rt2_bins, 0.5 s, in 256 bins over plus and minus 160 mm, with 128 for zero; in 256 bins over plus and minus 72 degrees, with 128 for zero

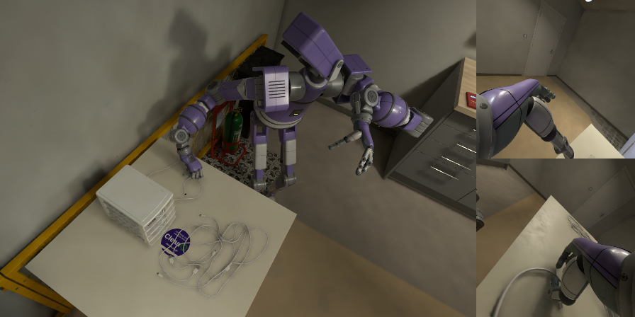R 137 -506 6, 16 -10 -98, 82 57 7, 10, tips 17 29 107, 18 65 107, 6 43 72, -10 40 65. L 467 -56 499, 34 -75 -57, -92 -40 -1, 96, tips 15 12 123, 21 -106 124, 4 -106 125, -13 -107 122. Camera 902 -626 1231, -54 24 -80, 25 96 12

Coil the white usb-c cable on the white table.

0 128 128 133 128 128 128 226 128 128 128 128 128 128 128 128 128 128 128 128 128 128 128 128 128 128 0 128 128 128 128 128 128 128 128 128 128 128 128
